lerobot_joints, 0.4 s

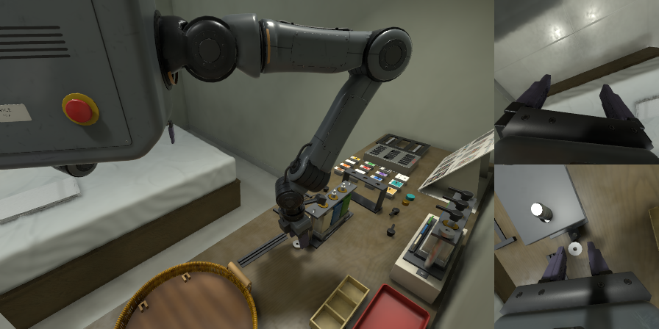R joints -6 92 -91 125 19 -47 -31, 39 -473 847, 9 -26 -96, -94 -34 0, 41. L joints 26 -10 -30 86 13 -114 20, 505 -1 1004, 0 0 -100, 0 100 0, 94. Torso joints 540. Base. Camera -453 -250 1423, 85 -11 -51, -13 -99 -1
{"right_j1.pos": -6.4, "right_j2.pos": 92.5, "right_j3.pos": -91.4, "right_j4.pos": 125.2, "right_j5.pos": 18.9, "right_j6.pos": -46.6, "right_j7.pos": -31.3, "right_grip.pos": 44, "left_j1.pos": 26.2, "left_j2.pos": -10.0, "left_j3.pos": -30.4, "left_j4.pos": 86.0, "left_j5.pos": 12.7, "left_j6.pos": -114.0, "left_j7.pos": 19.9, "left_grip.pos": 100, "t1.pos": 539.6, "forward.pos": 0.0, "left.pos": 0.0, "turn_left.pos": 0.0}

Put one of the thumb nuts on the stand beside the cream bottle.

{"right_j1.pos": -6.3, "right_j2.pos": 91.6, "right_j3.pos": -91.2, "right_j4.pos": 124.3, "right_j5.pos": 18.5, "right_j6.pos": -46.7, "right_j7.pos": -31.0, "right_grip.pos": 44, "left_j1.pos": 26.1, "left_j2.pos": -10.0, "left_j3.pos": -30.4, "left_j4.pos": 86.0, "left_j5.pos": 12.7, "left_j6.pos": -114.0, "left_j7.pos": 19.9, "left_grip.pos": 100, "t1.pos": 539.6, "forward.pos": 0.0, "left.pos": 0.0, "turn_left.pos": 0.0}
